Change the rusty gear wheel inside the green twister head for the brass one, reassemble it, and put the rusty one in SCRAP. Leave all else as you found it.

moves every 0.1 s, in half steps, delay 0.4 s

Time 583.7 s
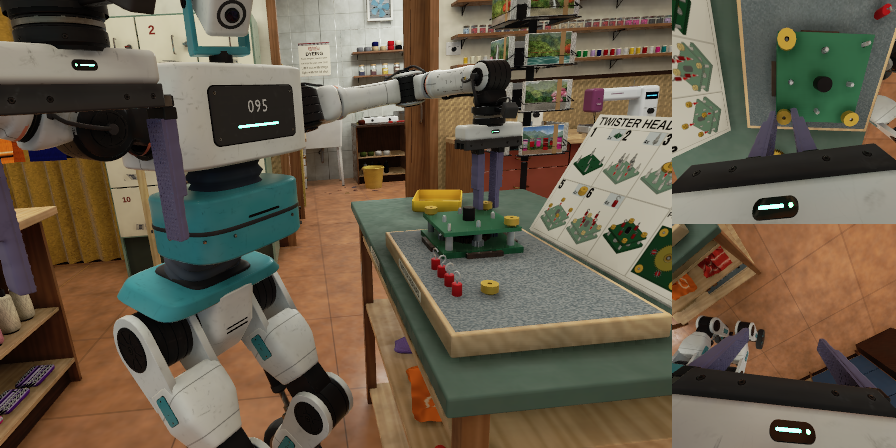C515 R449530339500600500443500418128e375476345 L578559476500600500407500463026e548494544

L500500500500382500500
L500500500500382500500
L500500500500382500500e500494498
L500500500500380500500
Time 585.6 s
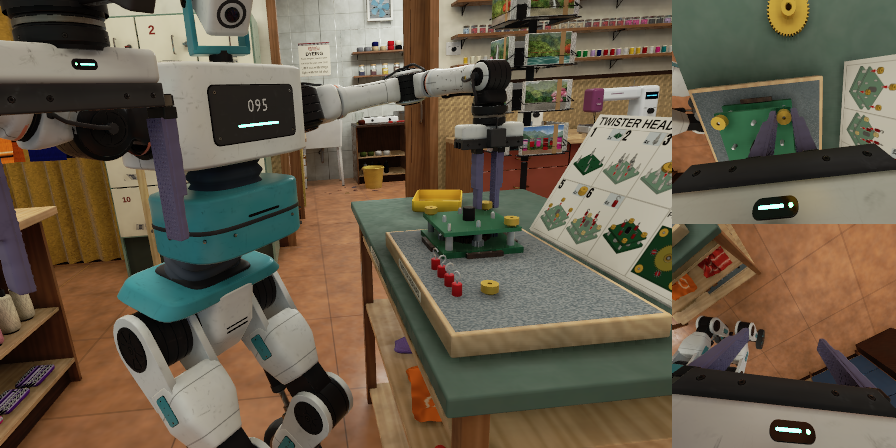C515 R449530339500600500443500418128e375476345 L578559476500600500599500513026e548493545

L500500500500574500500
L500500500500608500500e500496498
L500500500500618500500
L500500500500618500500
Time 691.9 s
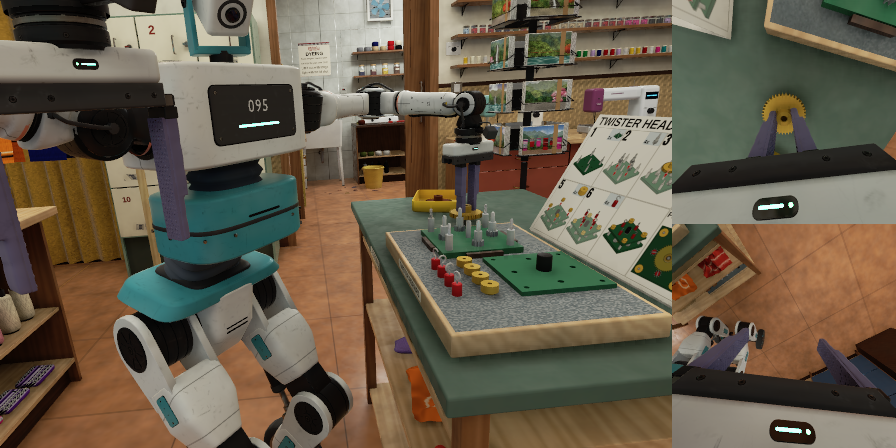C515 R449530339500600500443500418128e375476345 L581571523500600500411500454026e525502571

Re500500500 L474488399e547498458
L473494397e547494452
L473494397
L472498399
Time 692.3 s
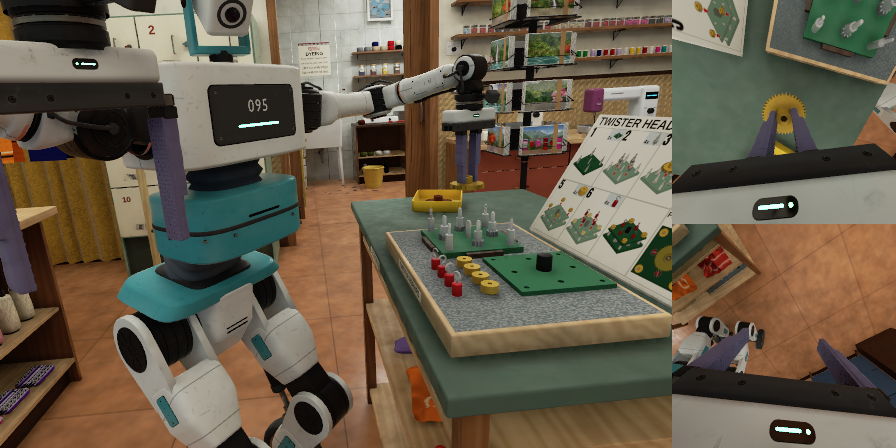C515 R449530339500600500443500418128e375476345 L579552515500600500411500454026e529502568

L474498399498502500500
L474496399
L474496399
L475496405
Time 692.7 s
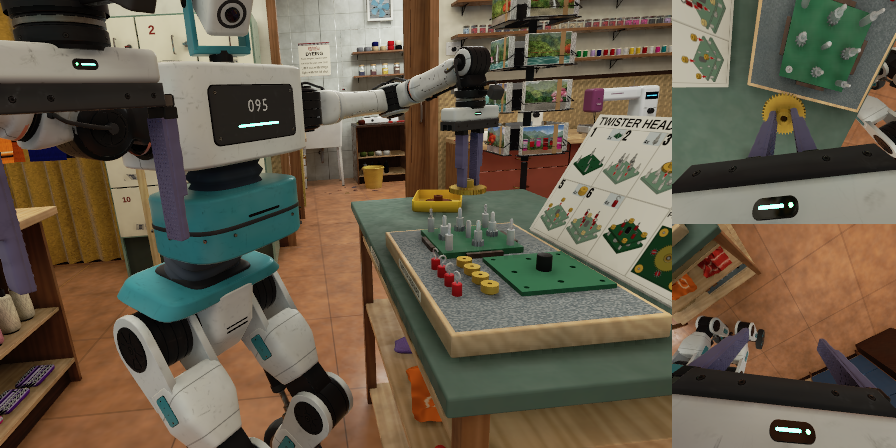C515 R449530339500600500443500418128e375476345 L573551493500600501411500454026e540501557

L480496430e525494441
L486496456e514494462
L495498479e504492486
L499498494e500494498
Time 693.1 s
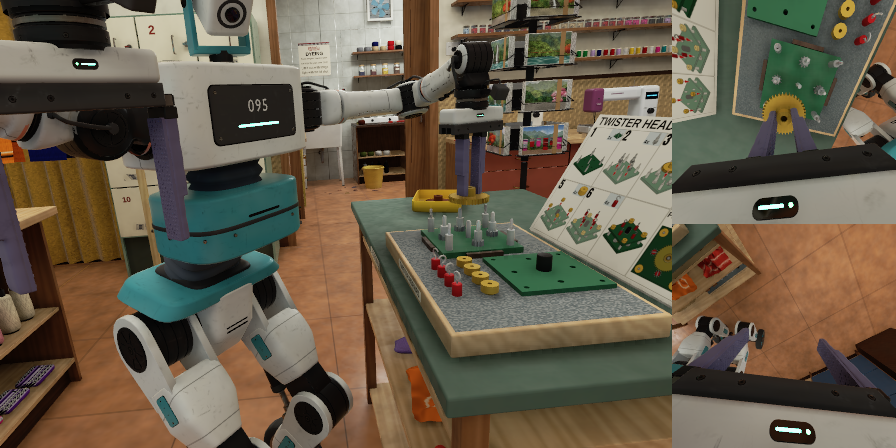C515 R449530339500600500443500418128e375476345 L568551470500600500411500455026e550501541

hold
hold
hold
hold
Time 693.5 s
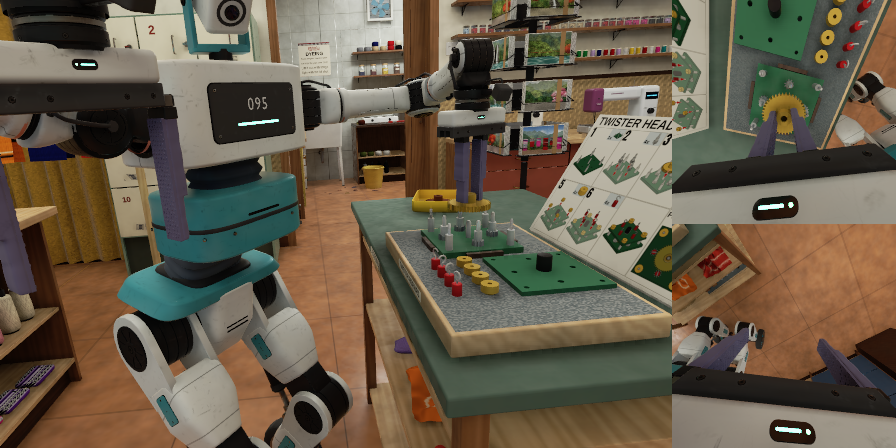C515 R449530339500600500443500418128e375476345 L564551459500600500411500455026e554500532

hold
L500498502
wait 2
L498496500
hold
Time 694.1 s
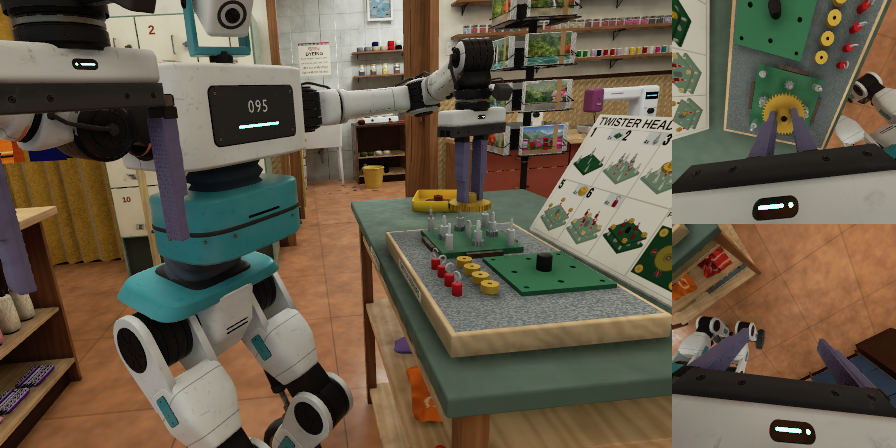C515 R449530339500600500443500418128e375477345 L564551459500600500411500455026e554500532

L500502500
L500514500
L498522500
L500522500
L500516500
hold
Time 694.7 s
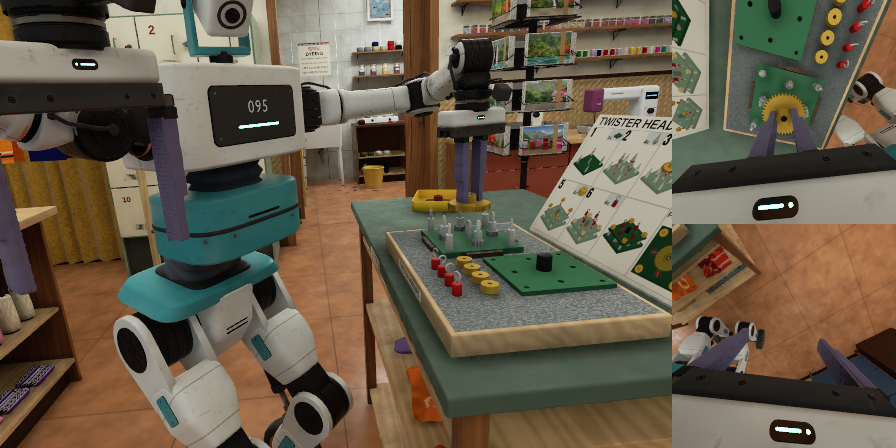C515 R449530339500600500443500418128e375477345 L564551460500600500411500455026e554500532

hold
L500496500
hold
L500504500
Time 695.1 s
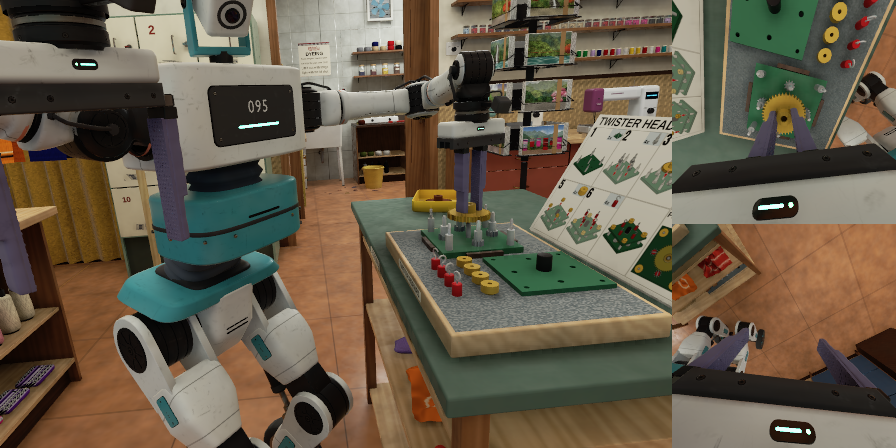C515 R449530339500600500443500418128e375477345 L564556459500600500411500455026e554502533

L500518500
L500528500
L500532500
L500530500
L500524502
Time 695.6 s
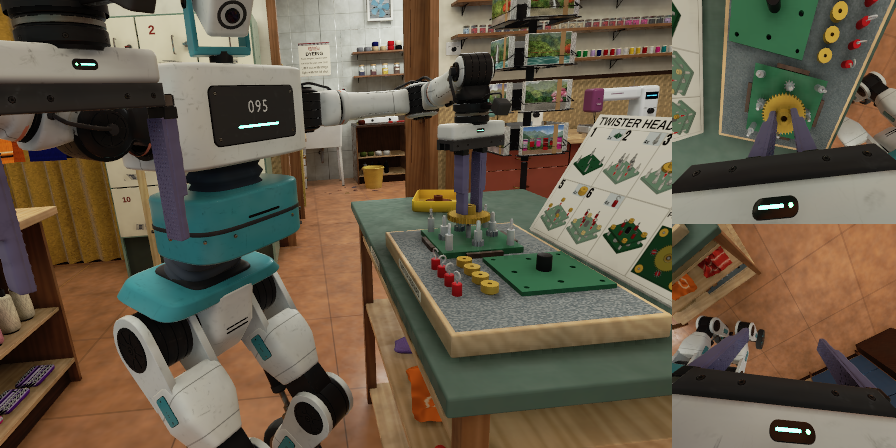C515 R449530339500600500443500418128e375477345 L564557459500600500411500455026e554503533

L498516502
hold
hold
L500502500500498500518
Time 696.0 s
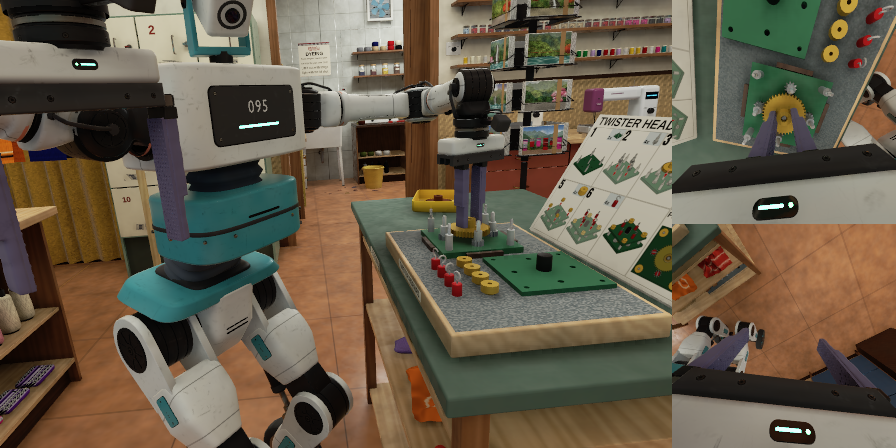C515 R449530339500600500443500418128e375477345 L564565459500600500411500455026e553505533

hold
hold
hold
hold
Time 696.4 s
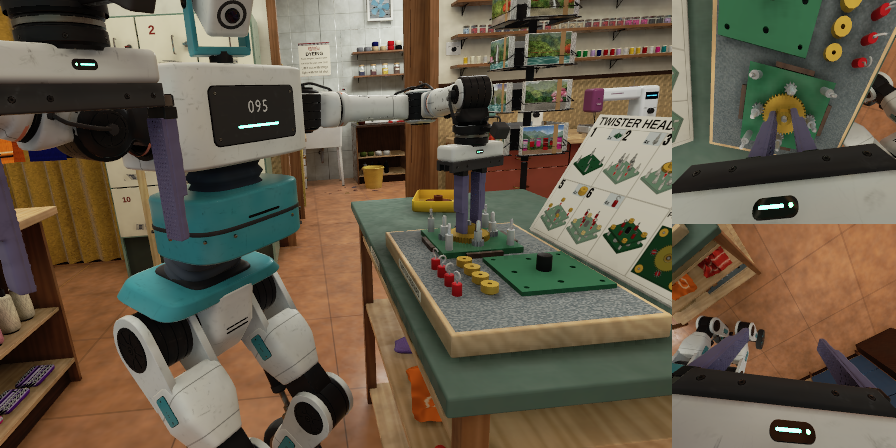C515 R449530339500600500443500418128e375477345 L564567459500600500411500455026e553506534

hold
hold
hold
L500484500
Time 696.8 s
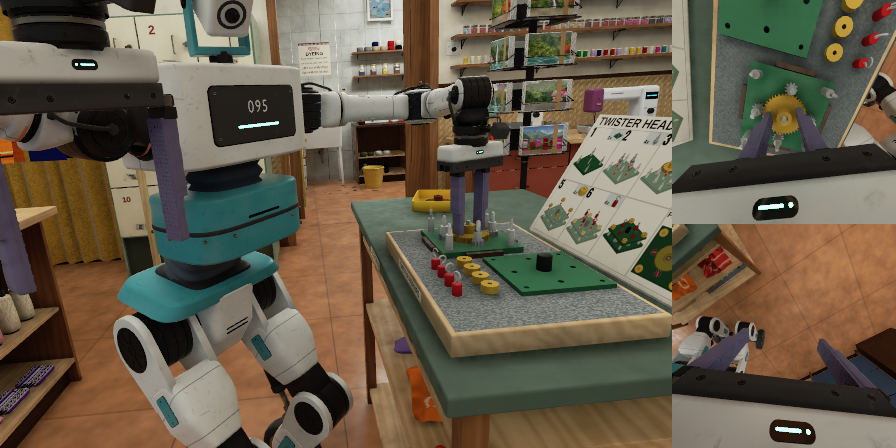C515 R449530339500600500443500418128e375477345 L564567459500600500411500454044e553506534

L500464498
L504440488
L510430475
L524452447
L536484418
L542500405
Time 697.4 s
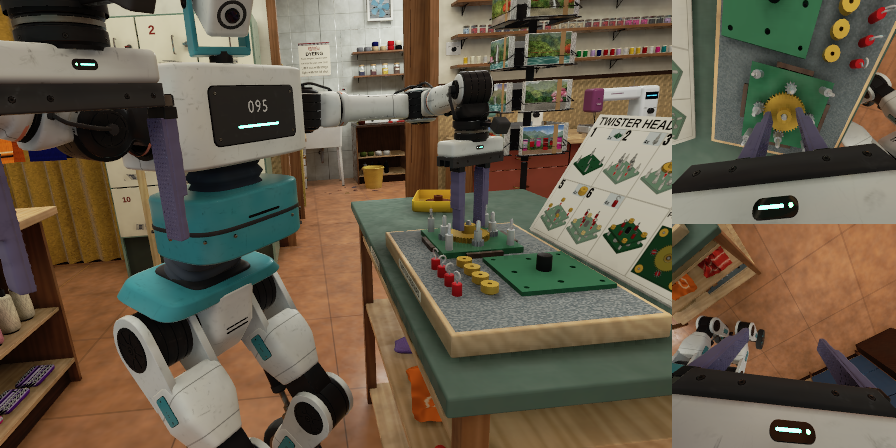C515 R449530339500600500443500418128e375477345 L564563459500600500411500454044e553505533

L541504403
L540504405
L542506405
L541516411
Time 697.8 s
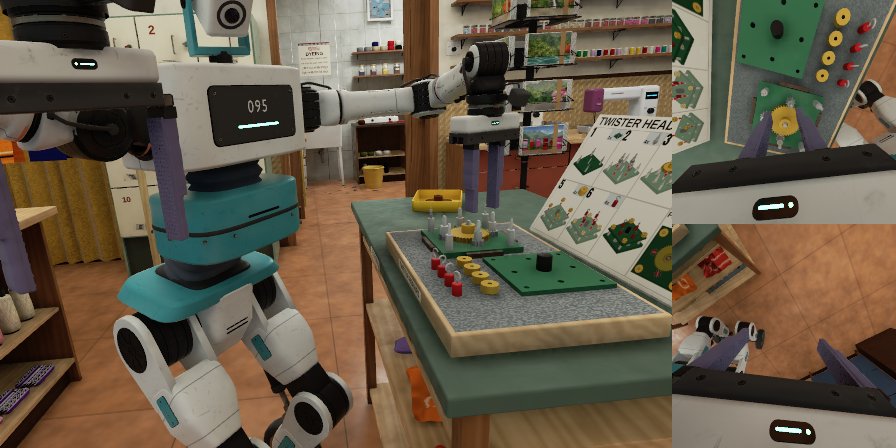C515 R449530339500600500443500418128e375476345 L569553448500600500411500454044e557501521

L536526422
L521534453
L511534481
L505522497
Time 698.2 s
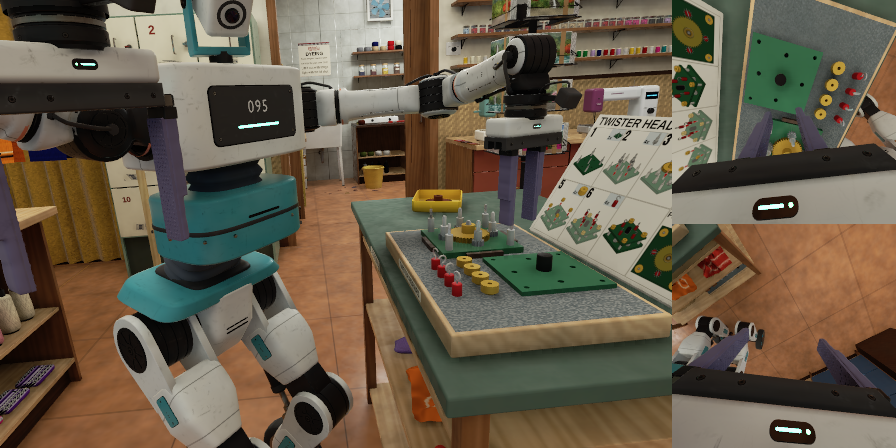C515 R449530339500600500443500418128e375476345 L578554427499600500411499454044e557500498

L502508498
hold
L500500500500500500500
L500502500
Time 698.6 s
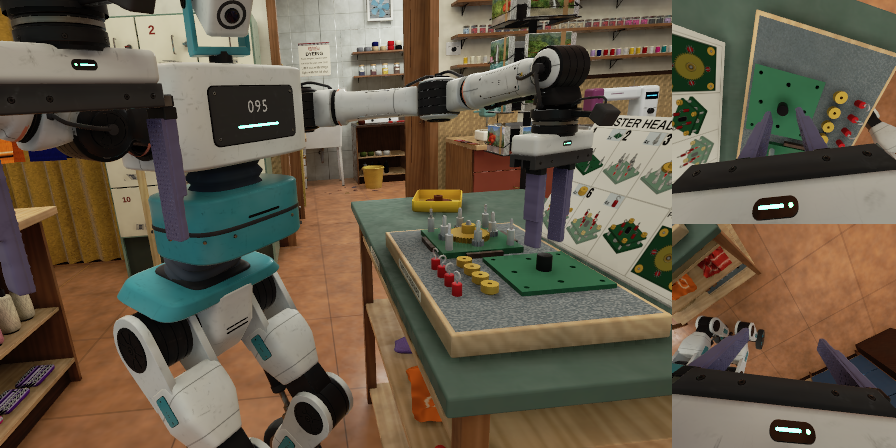C515 R449530339500600500443500418128e375476345 L583561416499600500411500454044e554502485

L500510500
L500520500
L502530500
L502534500
L500530502
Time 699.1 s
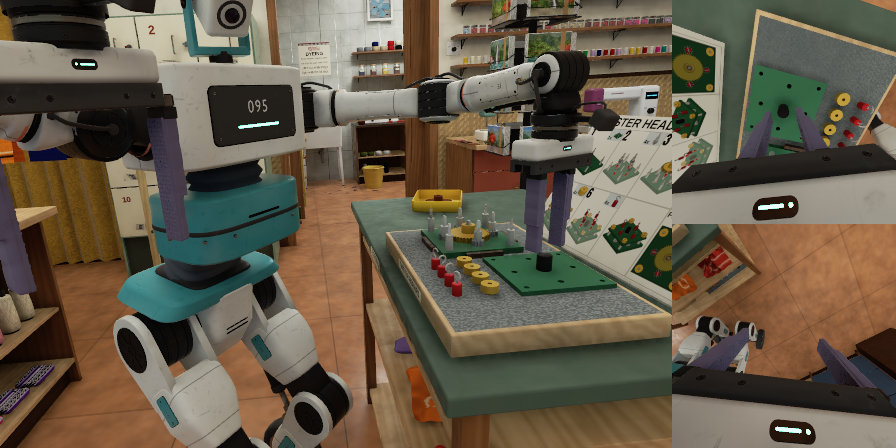C515 R449530339500600500443500418128e375477345 L583562416500600500411500454044e554503485

L500520500
L500510500
hold
hold
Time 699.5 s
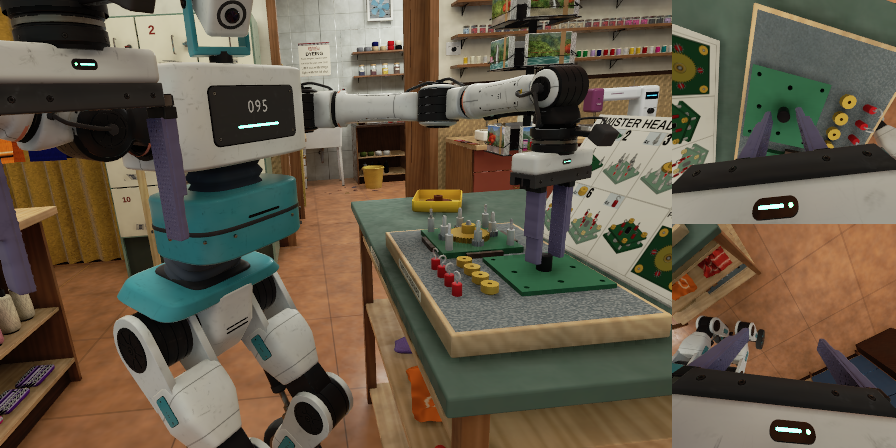C515 R449530339500600500443500418128e375477345 L583568416500600500411500454044e554505485

L500500500500500500460
L500500500500500500460
L500500500500500500460
hold
hold
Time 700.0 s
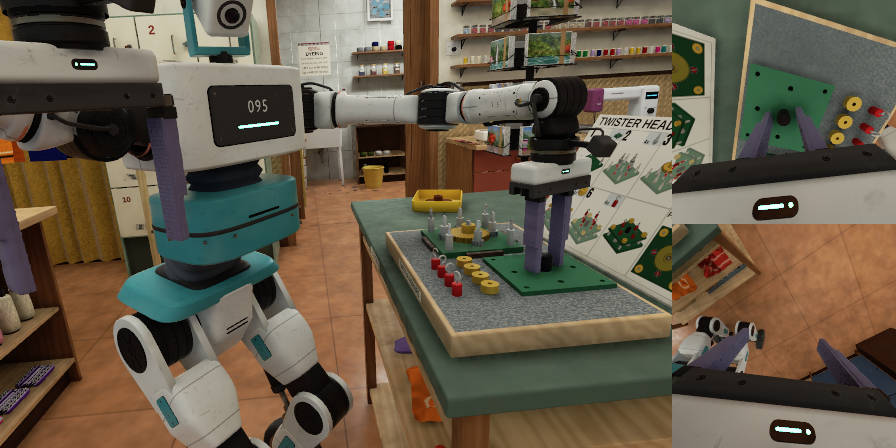C515 R449530339500600500443500418128e375477345 L583570416500600500411500454044e554507486

L500500500500500500471
hold
hold
hold
hold
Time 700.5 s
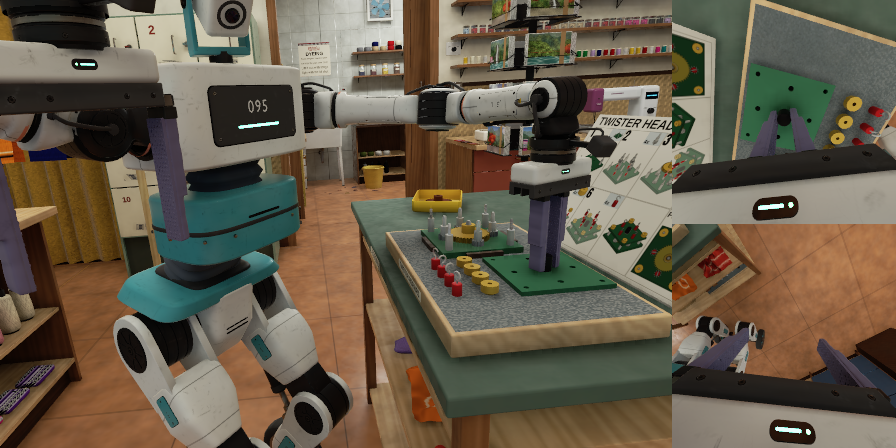C515 R449530339500600500443500418128e375477345 L583570416500600500411500454023e554507486

L498486500
L498466500
L499434504
L494414513
L482422540
L470446568
L465472586
L460488591
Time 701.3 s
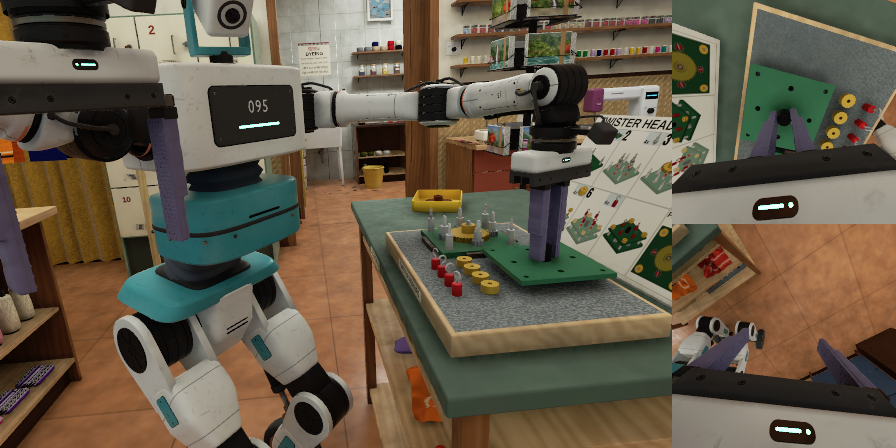C515 R449530339500600500443500418128e375477345 L583564417500600500411500454023e554504486

L458498593e502504597
L458498595e494502594
L460496591e489502591
L463500586e484506583
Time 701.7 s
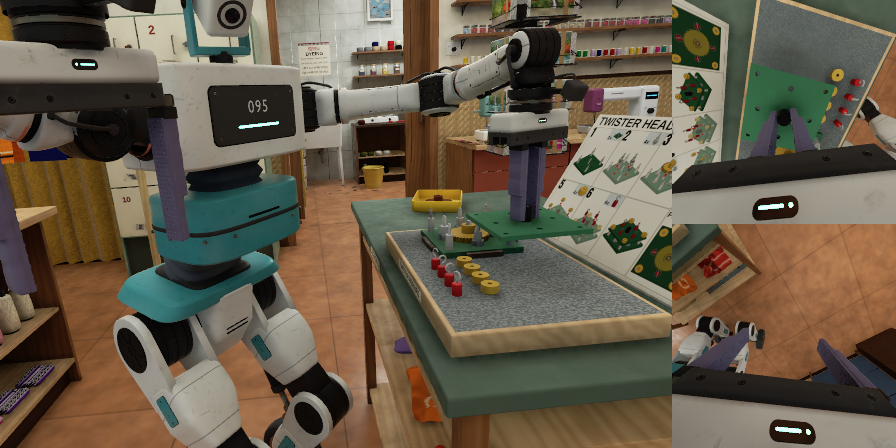C515 R449530339500600500443500418128e375477345 L577551429501600499411500454023e557499501

L470496564e485500560
L480500542e489502537
L491498519e493496519
Le500500502
